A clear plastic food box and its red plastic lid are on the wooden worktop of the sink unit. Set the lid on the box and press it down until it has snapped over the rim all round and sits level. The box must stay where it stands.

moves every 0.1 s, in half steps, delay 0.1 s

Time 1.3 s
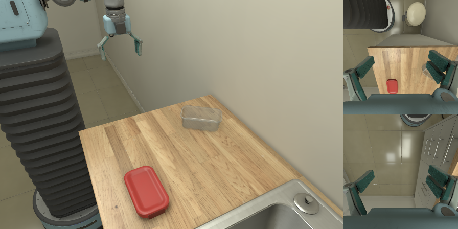C538 R359603328500600500590500544120e333564379 L451595457500600500590500544120e465535516

hold
L497502500501492504500
L493508497501482512500
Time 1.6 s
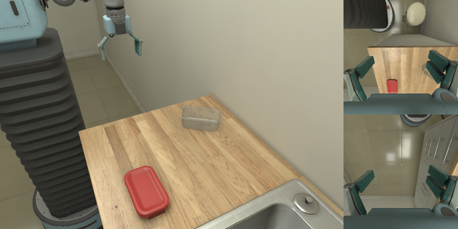C538 R359603328500600500590500544120e333564379 L451595457499600500589501546120e465535516

L490516493503466522500
L487522489505452531500
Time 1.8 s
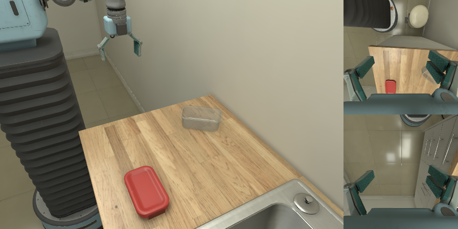C538 R359603328500600500590500544120e333564379 L450596457492600501583507555120e465536516

L486522483507440537500
L485524476507430541500
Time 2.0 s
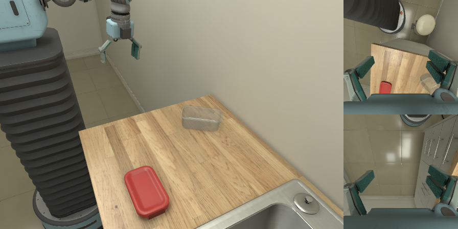C538 R359603328500600500590500544120e333564379 L449599455479598500569515571120e465537515

L488526472509426543500
L490524465507426541500e503522498
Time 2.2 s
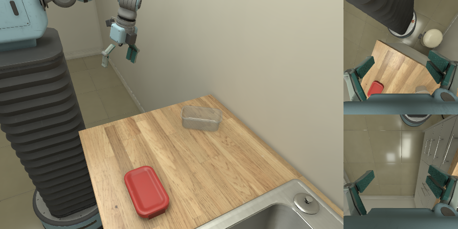C538 R359603328500600500590500544120e333564379 L448601453468595497551520584120e466537515

L491522460507424541500e500522497
L494522457509424543500e501522502
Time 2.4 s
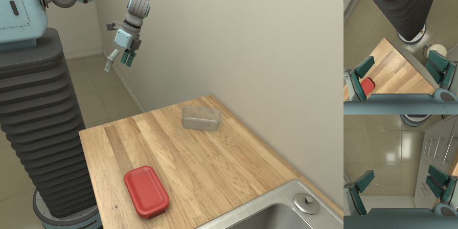C538 R359603328500600500590500544120e333564379 L446604449453587487516523596120e466540514

L498522455509426543500e499536508
L501522453509424543500e495560513
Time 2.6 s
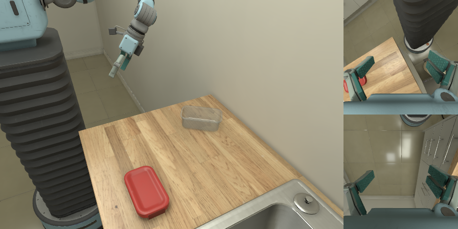C538 R359603328500600500590500544120e333564379 L446606445444580476486520597120e466543515

L504522453507426544500e494552512
L505520455508428546500e495522511
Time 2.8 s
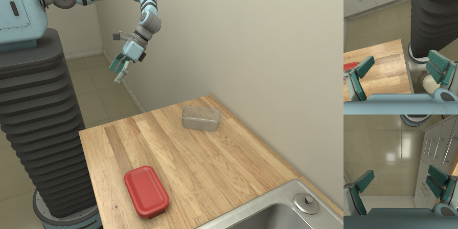C538 R359603328500600500590500544120e333564379 L446608440440571463459512590120e465550516

L508524460509426547500e500508503
L511524463512428548500e496512508
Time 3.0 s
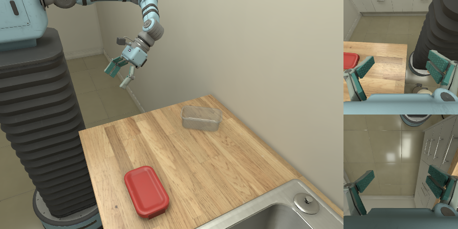C538 R359603328500600500590500544120e333564379 L447611436440562450436499576120e465550517

L511524467512430548500e494520512
L512526472510430549500e490530517
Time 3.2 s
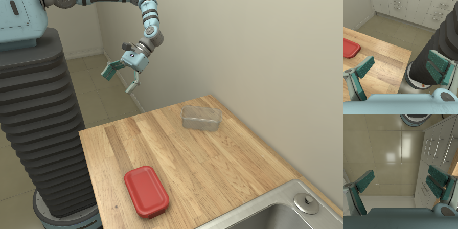C538 R359603328500600500590500544120e333564379 L448613433444554438420483558120e464552518

L514524475510430552500e485534523
L518522480510432552500e481538526
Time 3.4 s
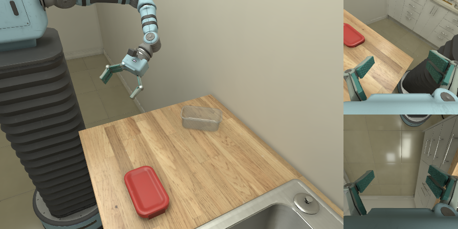C538 R359603328500600500590500544120e333564379 L450616430451547427413466536120e463556520

L521522481510432552500e480540527
L522520479508432553500
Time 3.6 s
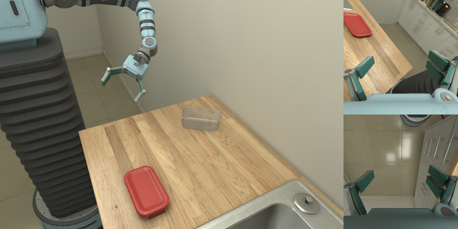C538 R359603328500600500590500544120e333564379 L452618428461542418415448513120e461560523

L525518480505430553500
L528514480504430554500
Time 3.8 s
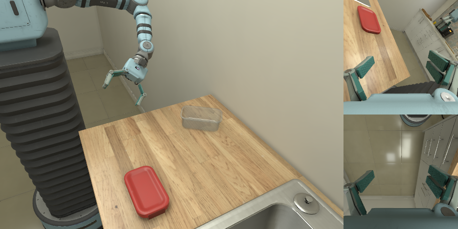C538 R359603328500600500590500544120e333564379 L454620427471538412423436497120e459562525

L530512481504432554500
L533510477502432555500
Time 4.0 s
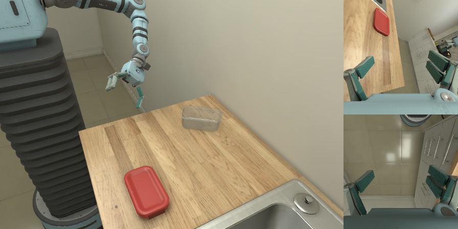C538 R359603328500600500590500544120e333564379 L457621425486536408440423479120e456567528

L533508474499432554500
L530506469496434557500
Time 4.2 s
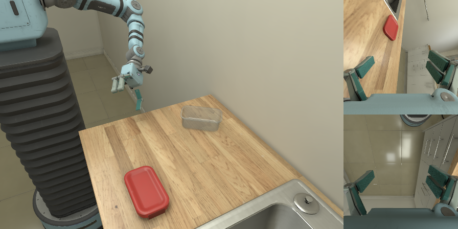C538 R359603328500600500590500544120e333564379 L462622422506536407470412464120e450577530

L528504463496438560500
L525502455494440563500
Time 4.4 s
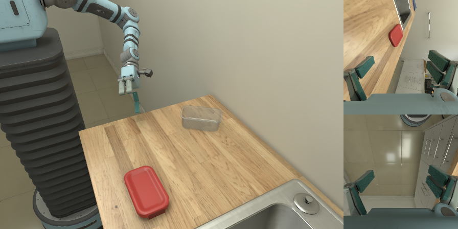C538 R359603328500600500590500544120e333564379 L465623419519537409498408462120e445586528

L523500447491442563500
L519498437490444566500
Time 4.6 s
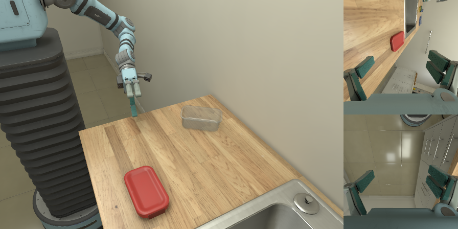C538 R359603328500600500590500544120e333564379 L468624414529540413526409467120e439596522

L518498428488448570500
L518502421487450568500
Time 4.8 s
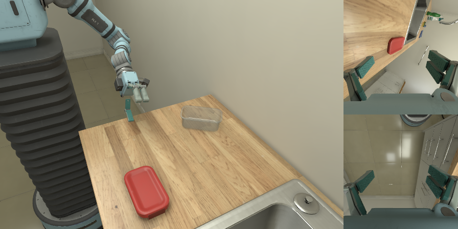C538 R359603328500600500590500544120e333564379 L469624407534545417553418478120e435604512

L519508416488450570500
L516516412489450571500
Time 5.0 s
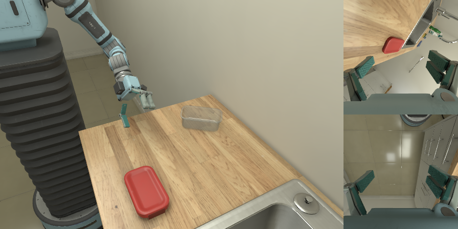C538 R359603328500600500590500544120e333564379 L471625400536549421570430489120e433608506

L512526413493450569500
L509538413495448570500
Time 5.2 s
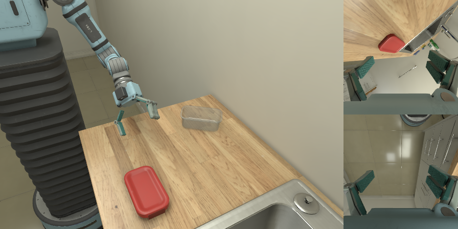C538 R359603328500600500590500544120e333564379 L473628391536556425587450505120e430611492

L502540423500452562500
L494538433502456555500
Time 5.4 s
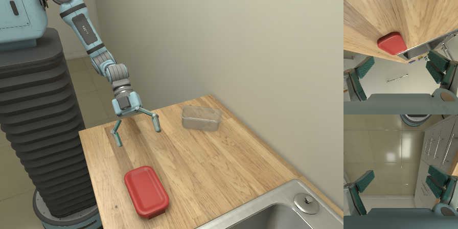C538 R359603328500600500590500544120e333564379 L473634381534565432594478525120e427610472

L491532450503464542500
L490522465502474528500
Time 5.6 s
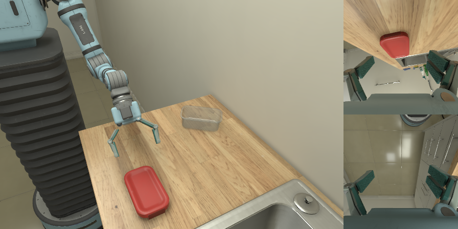C538 R359603327500600500590500544120e333564379 L472637376531571436593491535120e426609466

L493512480503484515500
L497504490503492508500
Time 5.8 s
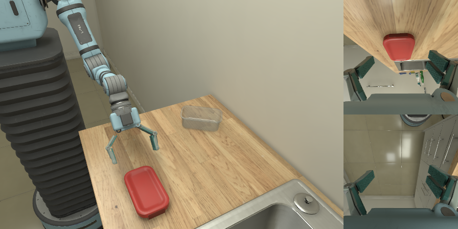C538 R359603327500600500590500544120e333564379 L471640372530574440590499544120e425606459

L499500496
hold
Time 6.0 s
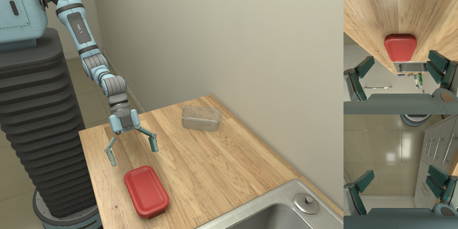C538 R359603328500600500590500544120e333564379 L471640372530575441590500545120e425606458

L500498500
hold
hold
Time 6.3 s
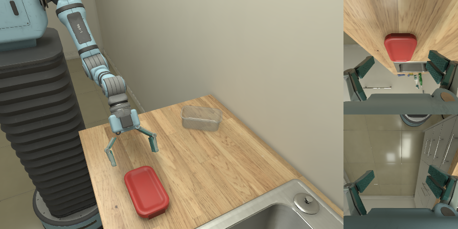C538 R359603328500600500590500544120e333564379 L471640372530575441590500544120e425606458

L508510487
L517524466498500501500
L524534454
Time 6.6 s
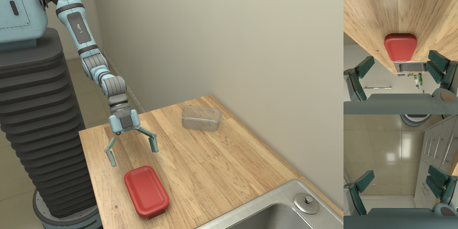C538 R359603328500600500590500544120e333564379 L472641370530575441590500544120e426604455

L524538454
L519536462
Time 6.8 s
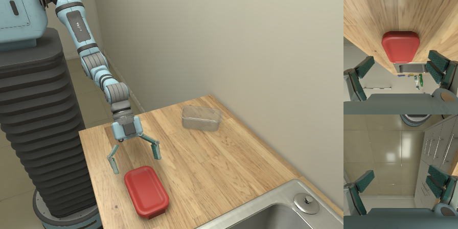C538 R359603328500600500590500544120e333564379 L475645365529575441590501544120e428599449

L513528474
L507518485
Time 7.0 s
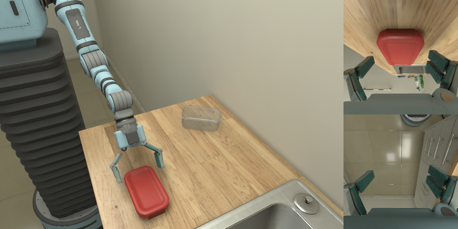C538 R359603327500600500590500544120e333564379 L477649361529575441590501544120e429595445

L504510492
hold
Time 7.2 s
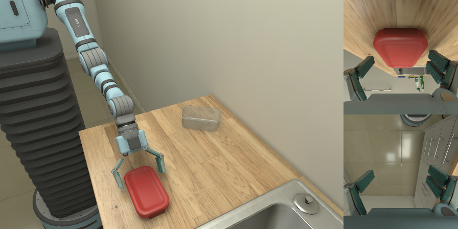C538 R359603327500600500590500544120e333564379 L477651360529575441590501544120e429594444

hold
hold
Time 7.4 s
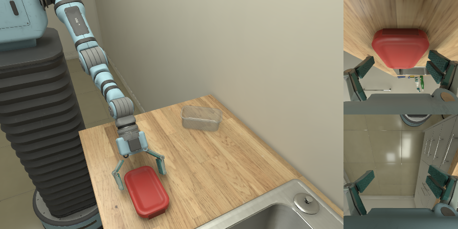C538 R359603328500600500590500544120e333564379 L477651359529575440590500544120e430592443

L500500500500500500471
hold
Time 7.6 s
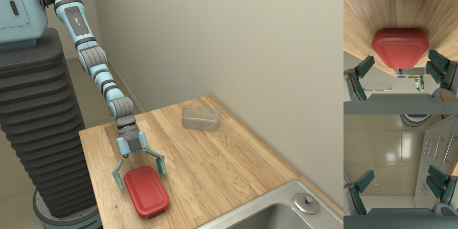C538 R359603328500600500590500544120e333564379 L477651359529575441590500544120e430592443

hold
hold
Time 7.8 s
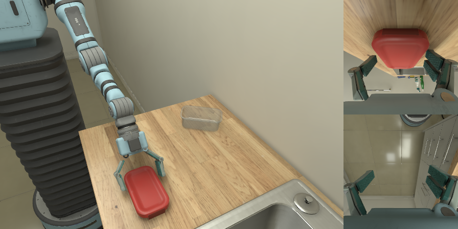C538 R359603328500600500590500544120e333564379 L477651359529575441590500544103e430592443

hold
hold
L502486503500498500500
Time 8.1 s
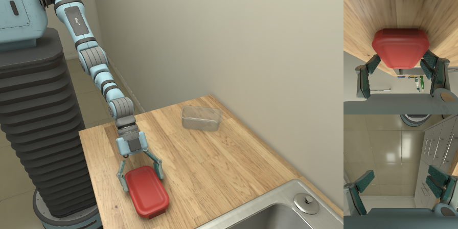C538 R359603328500600500590500544120e333564379 L477651359529575441590500544097e430592443

L503470508500492500490
L508460519501484502500
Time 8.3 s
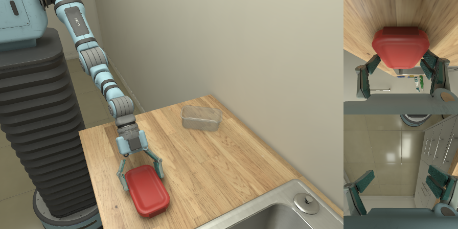C538 R359603328500600500590500544120e333564379 L478648360531575441589500546097e429594444

L515454531501476502500
L529450551502468503500
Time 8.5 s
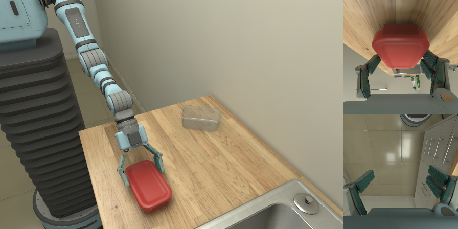C538 R359603328500600500590500544120e333564379 L479644363534576444585501553097e428597447

L540450567502464506500
L551456579501466509500
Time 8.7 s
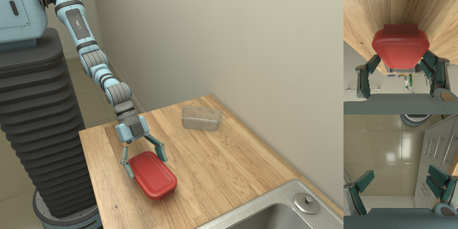C538 R359603328500600500590500544120e333564379 L482639368539576448579502561097e428598448

L555464584503468510500
L557470587503470510500
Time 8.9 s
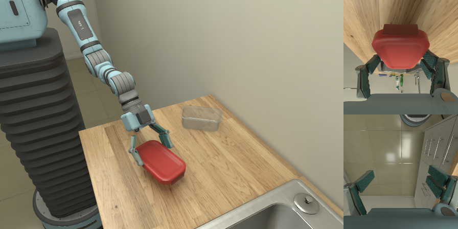C538 R359603328500600500590500544120e333564379 L488634378542578454570505572097e433600455

L559472590503470510500
L558478591504472509500
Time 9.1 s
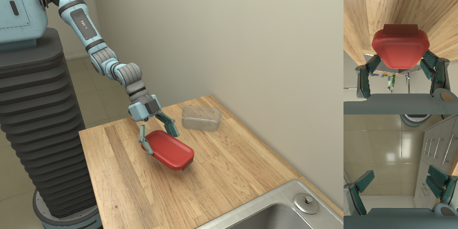C538 R359603328500600500590500544120e333564379 L494631387544580459562507578097e437600460

L559480593503474508500
L559484593501474509500
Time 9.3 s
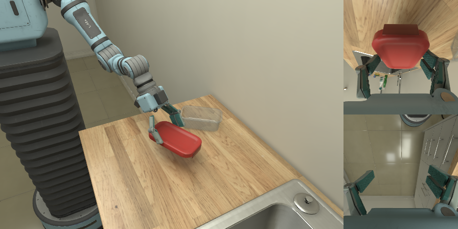C538 R359603328500600500590500544120e333564379 L500629396545581463554508584097e442599466

L560488592500474507500
L560490592500472507500
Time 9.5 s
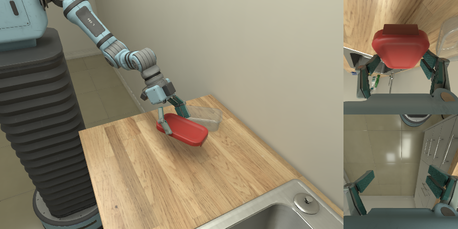C538 R359603328500600500590500544120e333564379 L505628403545582466548510587097e445598469

L560492595500472507500
L559496593500474507500
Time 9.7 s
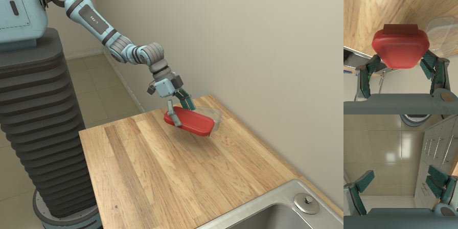C538 R359603328500600500590500544120e333564379 L512627415546584471537511592097e451594479

L557498590501474504500
L551500579500476503500
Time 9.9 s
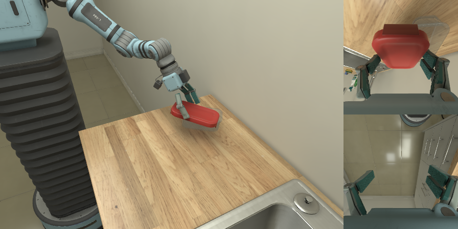C538 R359603328500600500590500544120e333564379 L518627424547585475528512595097e455591485

L540502563500480500500
L527502545500484500500
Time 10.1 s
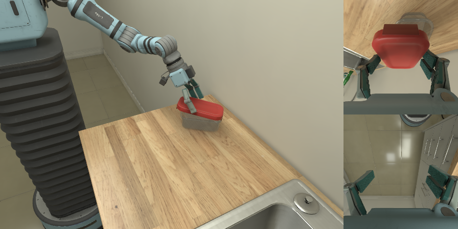C538 R359603328500600500590500544120e333564379 L523627431548585478521513597097e457589489

L518502529502490499500
L510500517502494499500
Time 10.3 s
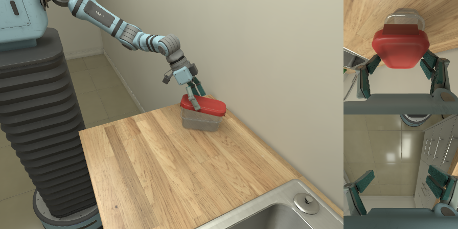C538 R359603328500600500590500544120e333564379 L525628435549585480517513598097e457588490

L506500508
L501500502500498500500
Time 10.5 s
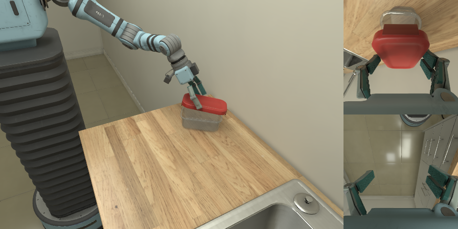C538 R359603328500600500590500544120e333564379 L525628436549585481516512598097e457588491

hold
hold
